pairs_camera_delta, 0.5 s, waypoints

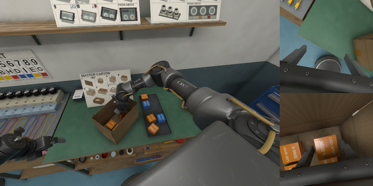R -151 145 805, -20 42 88, 54 -70 46, 72. L -447 270 511, -6 44 90, 88 -40 25, 110. Base. Head -29 45. Camera 755, 0 -70 -71

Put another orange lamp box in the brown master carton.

R: position x=+8 y=-104 z=-94 rotation rx=+0.0 ry=+0.2 rz=+0.0 | L: position x=+0 y=+0 z=+0 rotation rx=-0.1 ry=+0.0 rz=+0.1 | base forward=+0 left=+0 turn_left=+0.0
